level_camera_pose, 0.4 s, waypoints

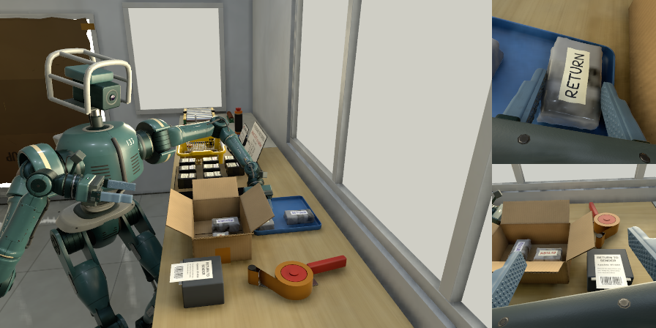R -317 398 816, 95 24 20, 25 -17 -95, 110. L 58 653 1129, 16 56 -81, -98 1 -19, 58. Base. Camera 690, 0 36 93, 100 1 0
R421600454595524520525483405110 L515663532516556419402501481058 B500500500

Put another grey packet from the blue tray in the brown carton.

L524657538517556418402501481055
